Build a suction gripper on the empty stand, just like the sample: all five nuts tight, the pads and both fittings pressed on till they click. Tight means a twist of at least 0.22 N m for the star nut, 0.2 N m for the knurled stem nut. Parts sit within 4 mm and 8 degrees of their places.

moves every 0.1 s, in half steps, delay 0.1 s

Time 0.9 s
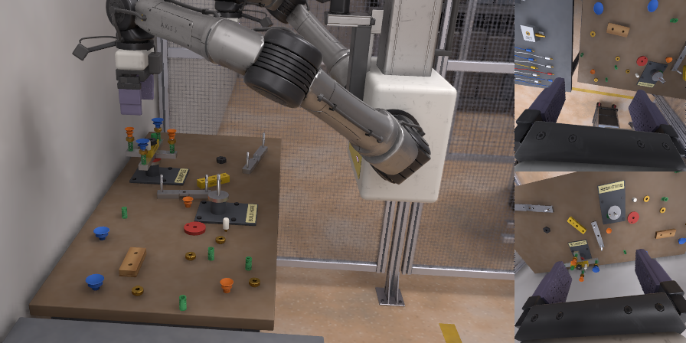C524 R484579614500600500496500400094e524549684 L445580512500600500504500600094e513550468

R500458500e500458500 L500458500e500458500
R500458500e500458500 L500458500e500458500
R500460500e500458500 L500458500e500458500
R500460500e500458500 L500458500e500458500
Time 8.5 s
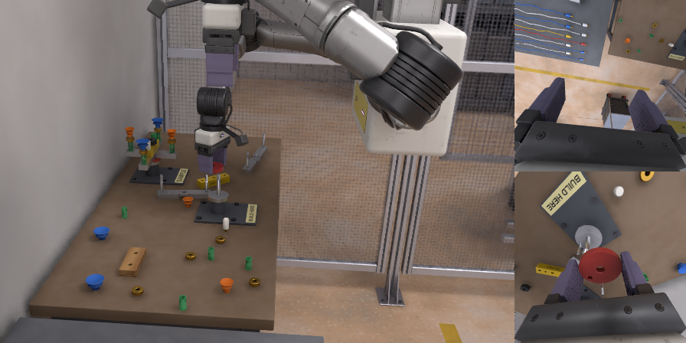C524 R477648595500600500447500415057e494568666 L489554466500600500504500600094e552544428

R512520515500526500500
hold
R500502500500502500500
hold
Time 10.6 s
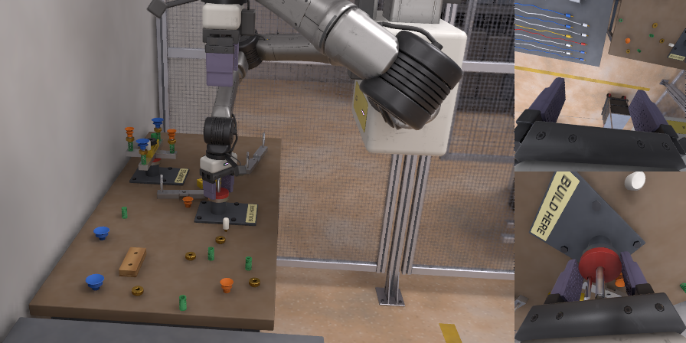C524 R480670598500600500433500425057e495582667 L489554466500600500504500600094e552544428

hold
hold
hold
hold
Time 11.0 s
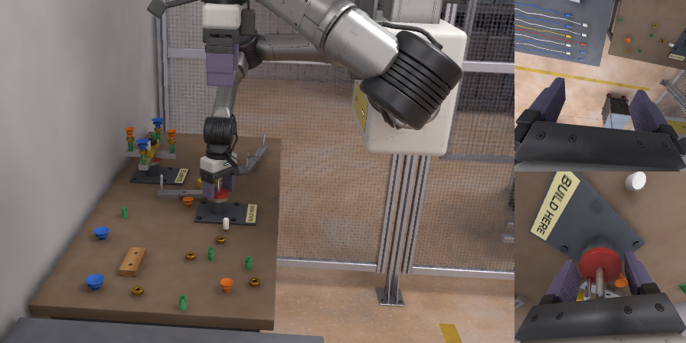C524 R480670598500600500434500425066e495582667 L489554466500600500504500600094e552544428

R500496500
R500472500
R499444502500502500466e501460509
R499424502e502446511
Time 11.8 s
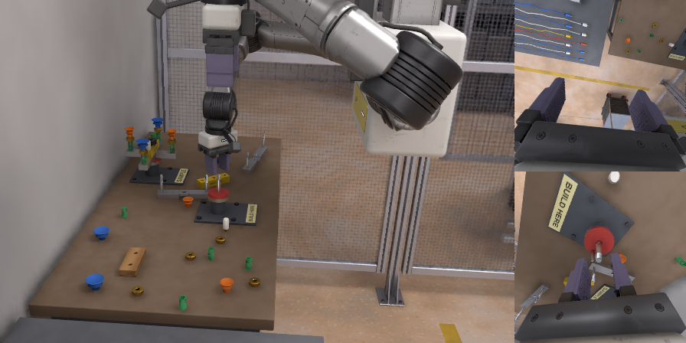C524 R479651599499600502418500443032e495570669 L489554466500600500504500600094e552544428

R467490503511608504500
R468496506510608501500
R470498508511610499500e492502480
R475502512511610498500e493502483
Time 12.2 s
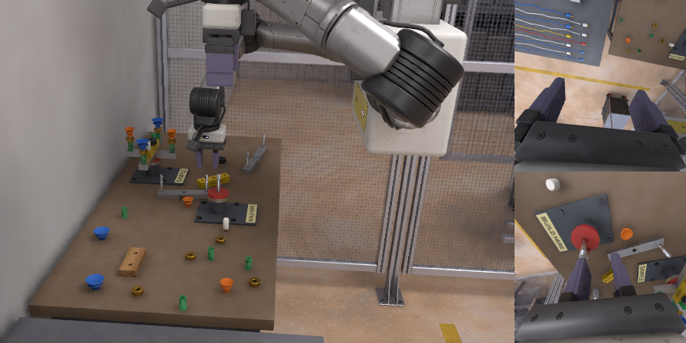C524 R472649599502599510402500520032e494569666 L489554466500600500504500600094e552543428

R481506512510608495500e498508495
R488512517507608492500e501518504
R493514519505608491500e504516514
R501518522505608491500
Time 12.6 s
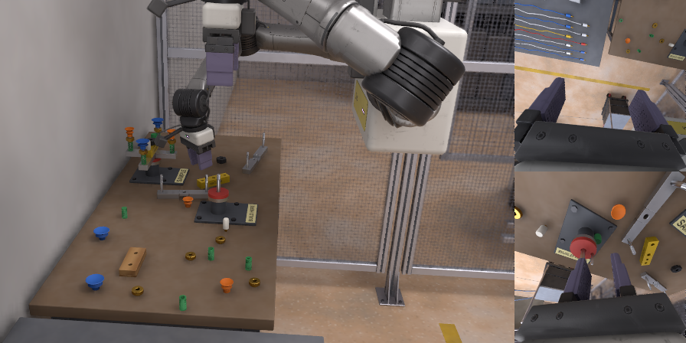C524 R468650603516598509447501585032e493571665 L489554466500600500504500600094e553542428

R509520522503608491500
R513526524499608489500
R515530524498608489500
R519536526495608490500e533520558
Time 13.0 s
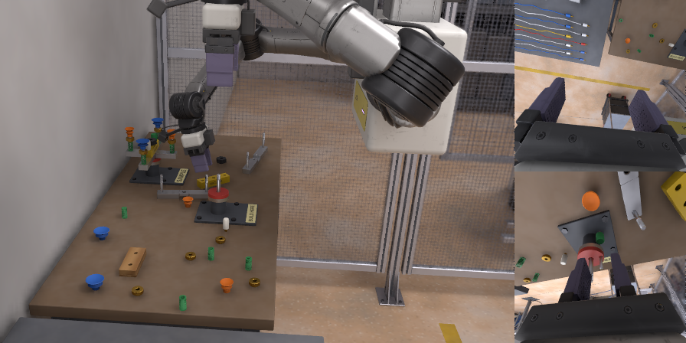C524 R470655607525597493525500597032e497576672 L489554466500600500504500600094e553543428

R517542523494606492500e532516554
R514546515494592492500
R508542507494574494500
R503526503496542499500
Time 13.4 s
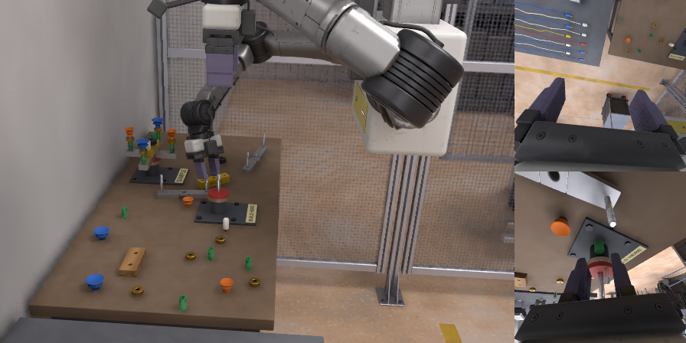C524 R473664611519594473583500555032e503580683 L489554466500600500504500600094e552543428

hold
hold
R500498500500500500500
hold
hold
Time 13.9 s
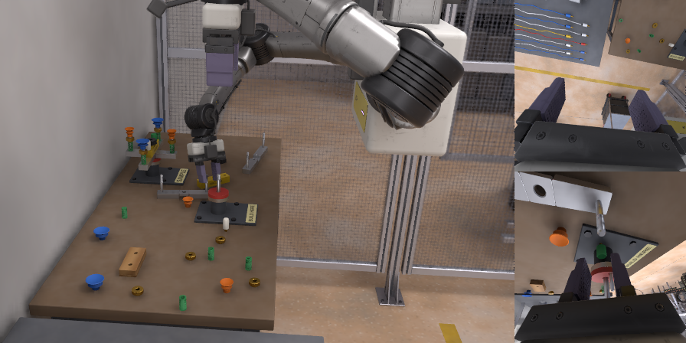C524 R473667612515594469589500545032e505582685 L489554466500600500504500600094e552543428

R503520492
R506540487
R510552482
R508550482
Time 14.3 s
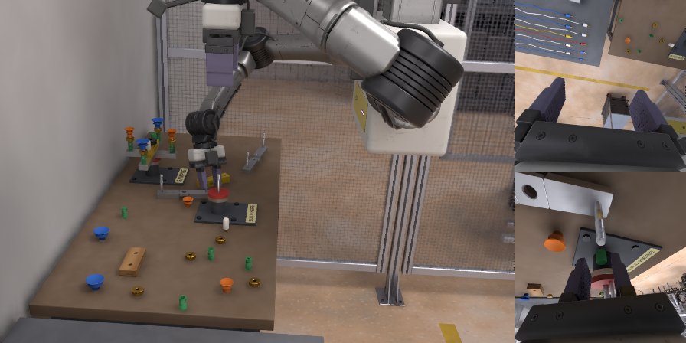C524 R474672610515594469589500545032e504585683 L489554466500600500504500600094e552543428

R506538487
R505524493500500500468
hold
R500504500
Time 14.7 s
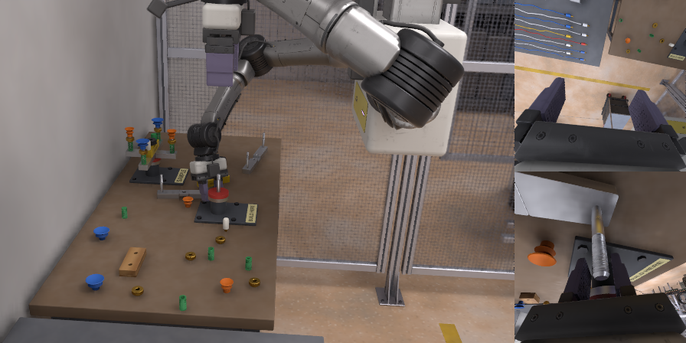C524 R475679608516594470589500545032e503590680 L489554466500600500504500600094e552543428

hold
hold
hold
R502498501
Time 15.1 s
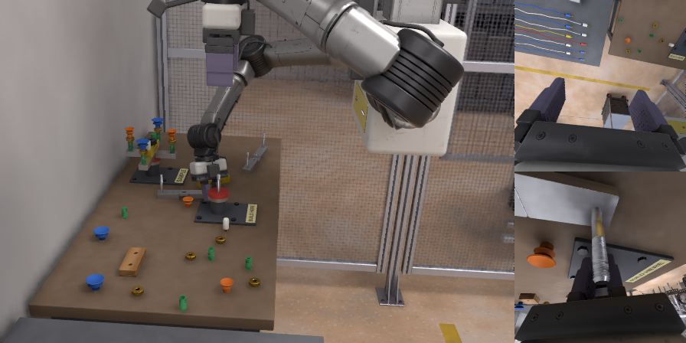C524 R475679608515594469589500545018e503590680 L489554466500600500504500600094e552543428

R507494511
R514492522
R519494530
R522498533
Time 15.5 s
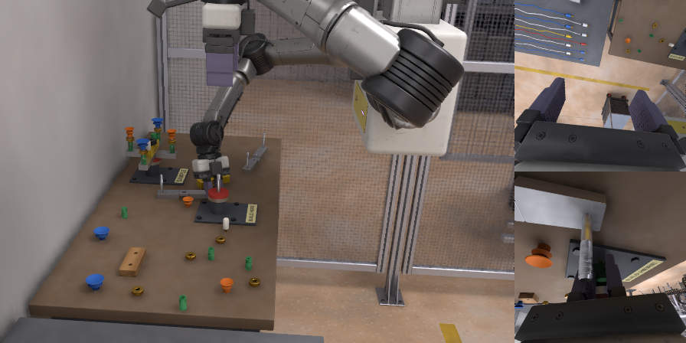C524 R477678611515594470589500545017e504589682 L489554466500600500504500600094e552543428

R524500536
R522494535
R508472530
R494448523500496500500
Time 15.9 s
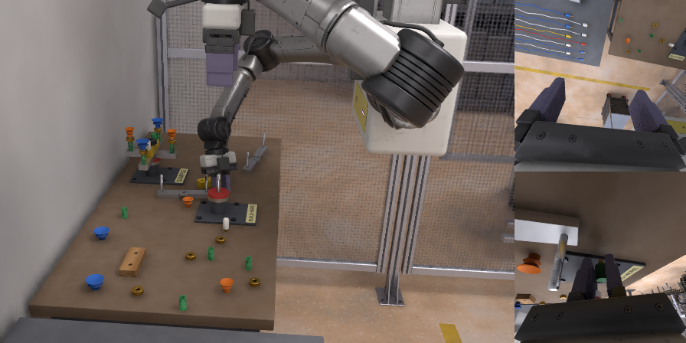C524 R482677618515594469589500545017e509588689 L489554466500600500504500600094e552543428

R484426516500480500500e504458512
R477418507500460500500e492456497
R458424494501440498500e471464469
R438438483501424498500
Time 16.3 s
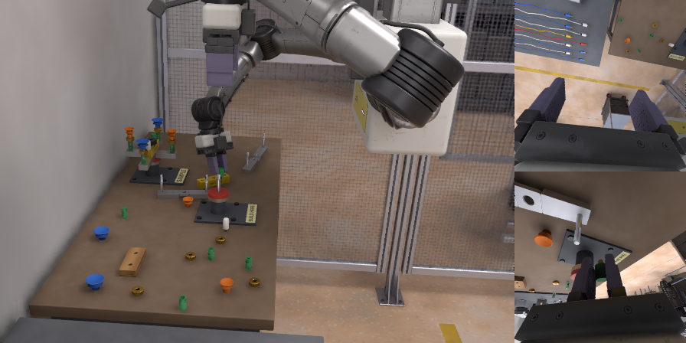C524 R478662621521594473578500562017e510579692 L489554466500600500504500600094e552543428

R423448471500418500500
R416460469500416500500
R407480468500416500500
R400502465500420500500
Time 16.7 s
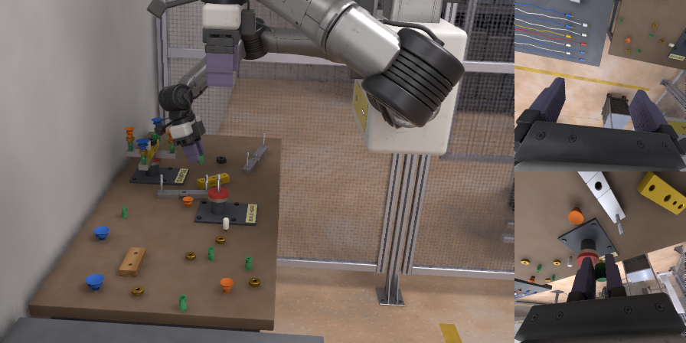C524 R461651615533594490528500596017e499576677 L489554466500600500504500600094e552543428

R406538465499440502500
R419574470501460503500
R443600480501480503500
R466606488
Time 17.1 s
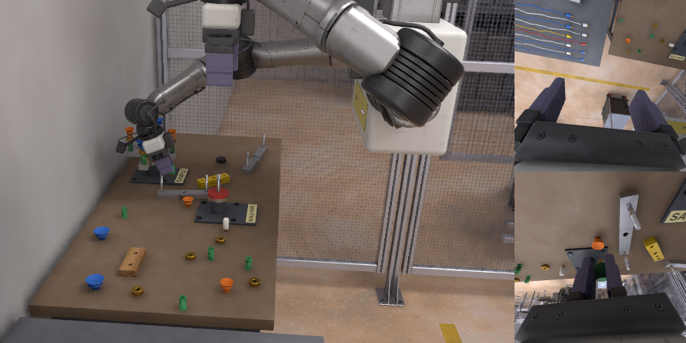C524 R442661608535594504489500599017e490585651 L489554466500600500504500600094e552543428

R482592496
R494568500501500503500
R497542501
R499526502
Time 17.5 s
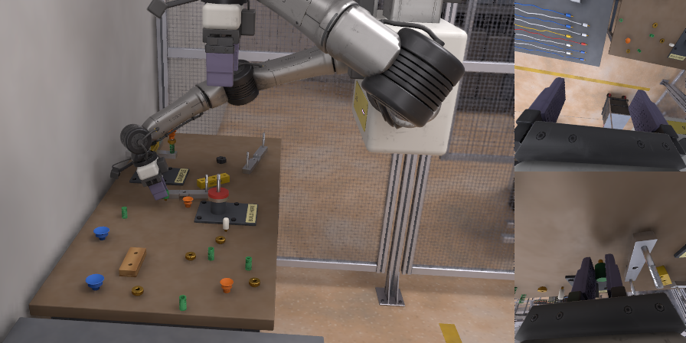C524 R439678607535594504488500599017e491600635 L489554466500600500504500600094e552543428

R499516502
R500514500
hold
hold
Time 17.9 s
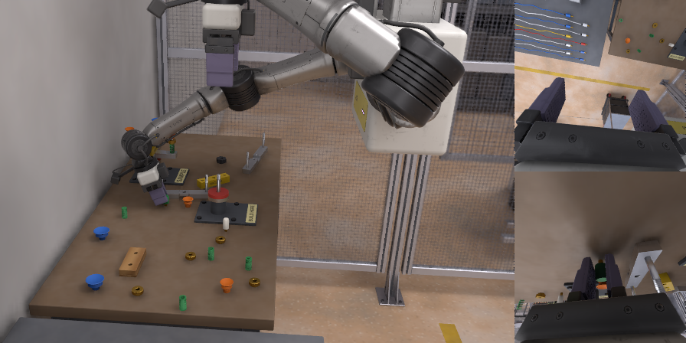C524 R439681607534594504488500599017e492603632 L489554466500600500504500600094e552543428

R499500502
hold
R500500500500500500510
hold
R500500500
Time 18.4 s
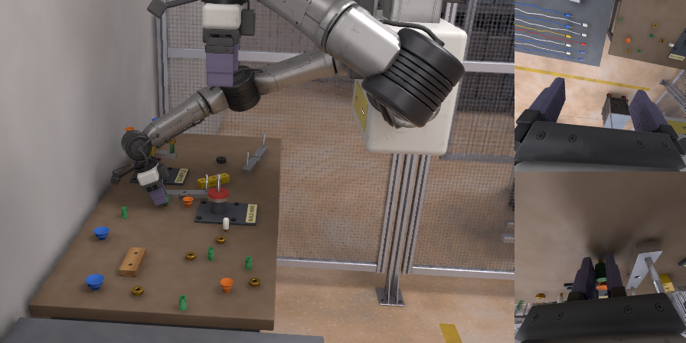C524 R439681607534594504488500599017e492603632 L489554466500600500504500600094e553543428

hold
hold
hold
R498496499500500500513
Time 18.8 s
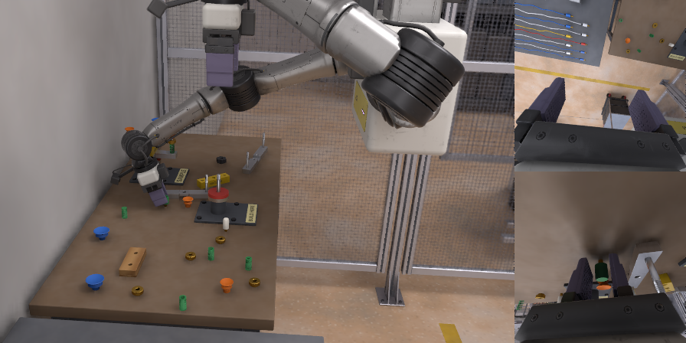C524 R439681607534594504488500599027e492603632 L489554466500600500504500600094e553543428

R492476499
R487450500500498500500
R493426508499490504500
R506418519498478506500
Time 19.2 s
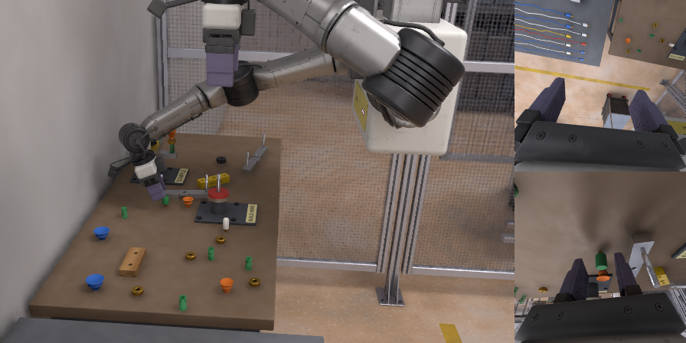C524 R437674607534594505487500599040e491600633 L489554466500600500504500600094e553543428

R527428543499468510500
R545446560496460511500e513424621
R560460578494456511500
R565470586494454511500
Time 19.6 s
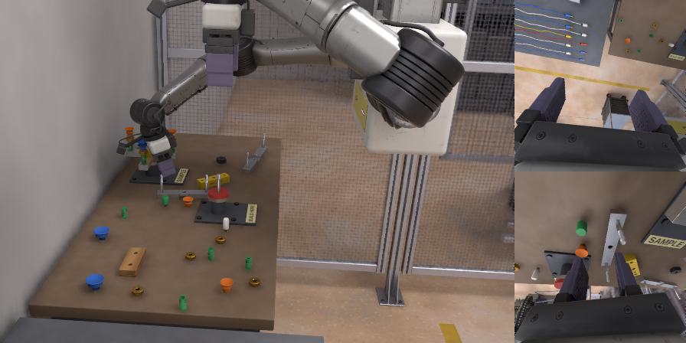C524 R444660617524597510462500593040e491584655 L489554466500600500504500600094e553543428

R568478589494456511500
R570486590493458508500
R570490590491460507500
R570494592493462508500
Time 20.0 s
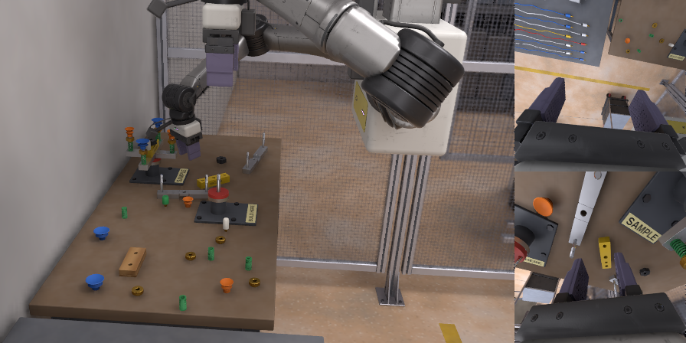C524 R458656636513599511434500576040e501574681 L489554466500600500504500600094e552543428

R572498593494464506500
R570500590492466506500
R570502590492466504500e595494580
R570504590492468504500e600496571
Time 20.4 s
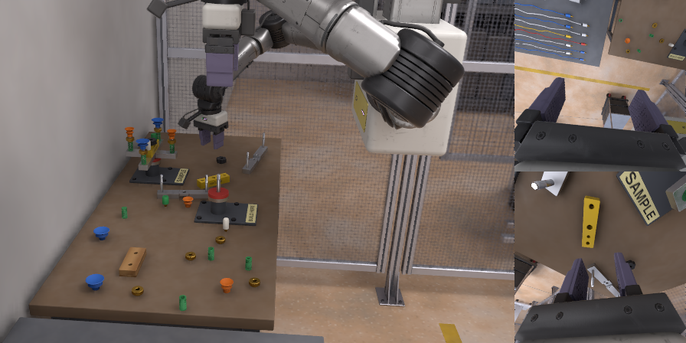C524 R473655656505600508417500555040e520572702 L489554466500600500504500600094e552543428

R570506590492470504500e610502568
R573510589490470503500e617516560
R571512588493474502500e621524548
R570516590495480502500e617518541
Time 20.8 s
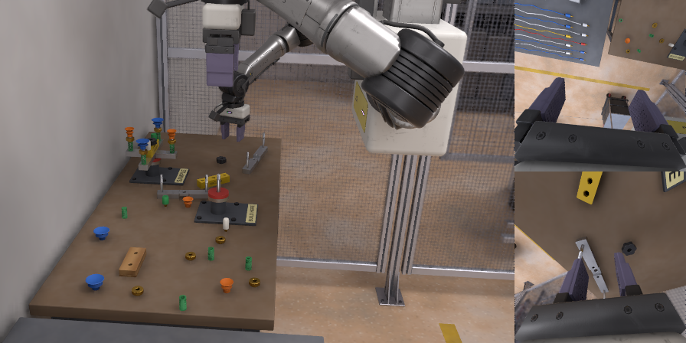C524 R489657675501600502406500535040e543573717 L489554466500600500504500600094e552543428

R569520588496488501500
R565526582498494499500
R549530561
R532530541
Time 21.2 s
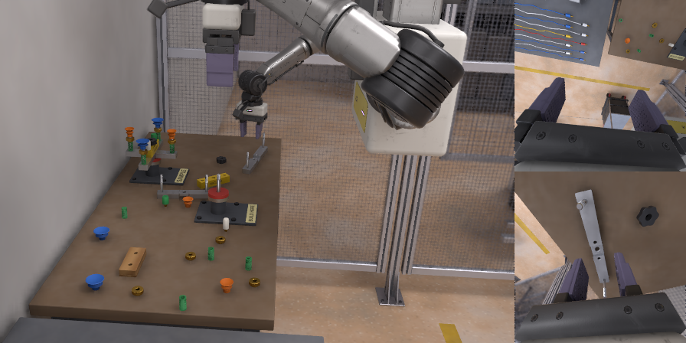C524 R503661693500600500404500527040e566576724 L489554466500600500504500600094e552543428

R514520520
R504508506
hold
R500500500
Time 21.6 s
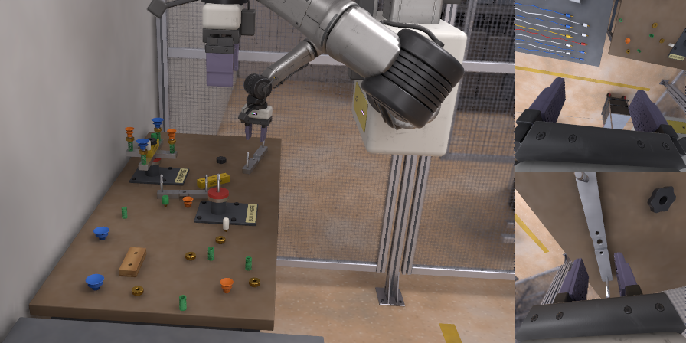C524 R506665697500600500404500527040e571577724 L489554466500600500504500600094e552543428

hold
R500514500
R502534501
R502550501
R500556500
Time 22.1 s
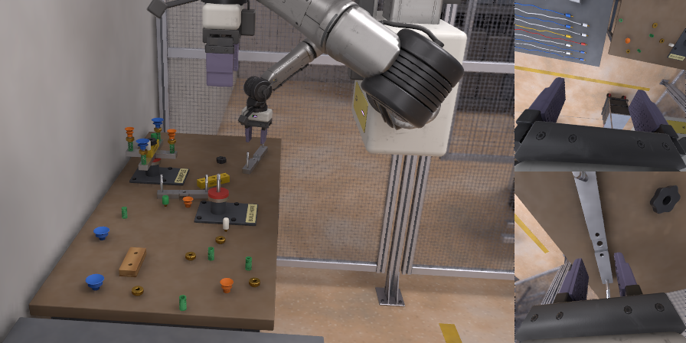C524 R506668697500600500404500527040e569577724 L489554466500600500504500600094e552543428

R500558500e473522493
R500554500e475524493
R503544499e479514495
R500526500499500502460
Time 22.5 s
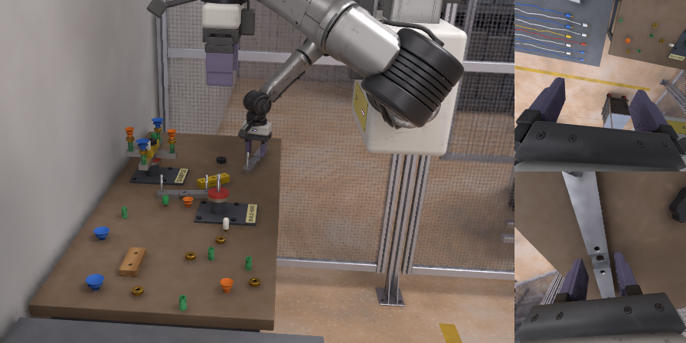C524 R506681697500600500404501527040e563581723 L489554466500600500504500600094e552543428

R500512500
R500504500
hold
hold
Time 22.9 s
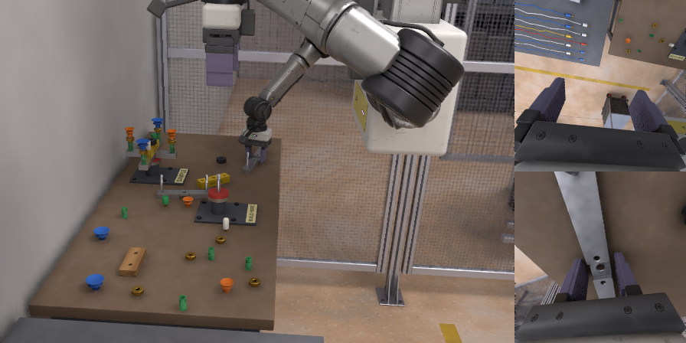C524 R506684697500600499404500527038e561582722 L489554466500600500504500600094e552543428

hold
hold
R499480496
R497454490500498500500
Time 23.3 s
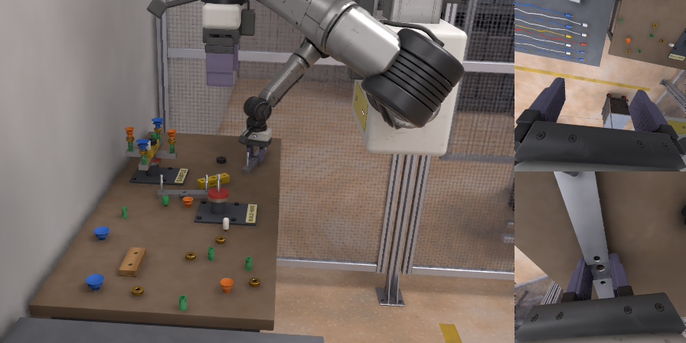C524 R506684697500600499404500527028e561582722 L489554466500600500504500600094e552543428

R488432466500496500500
R480420436500494500500
R473422412500494500500
R472432399500494500500
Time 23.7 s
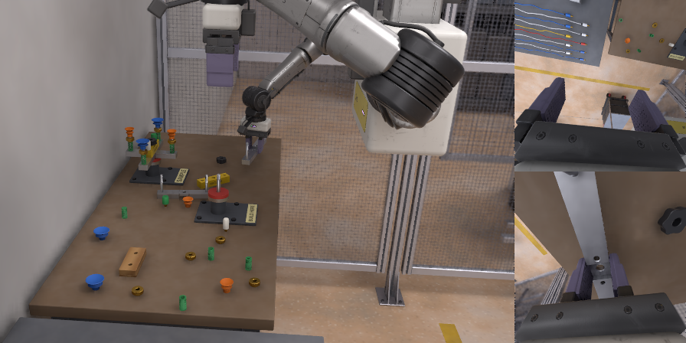C524 R504672690500600500403500525028e563580723 L489554466500600500504500600094e552543428

R472442393500494500500e432490483
R470448392500494500500
R468454390500494500500
R469460388498494499500
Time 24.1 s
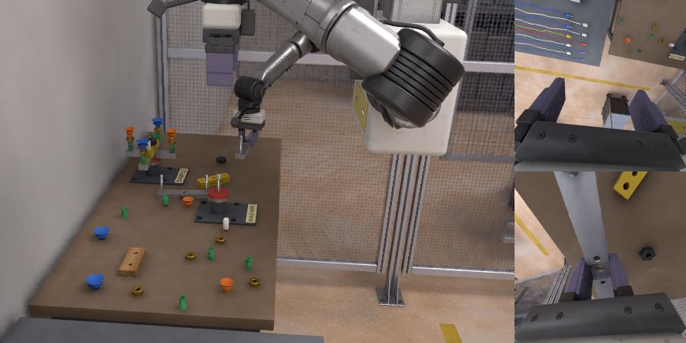C524 R498658667499600500402499521028e551578720 L489554466500600500504500600094e552543428

R468462385498492499500e402492453
R468464385500492500500e396488441
R468470385500494500500e398490433
R469474383498494499500e402492424
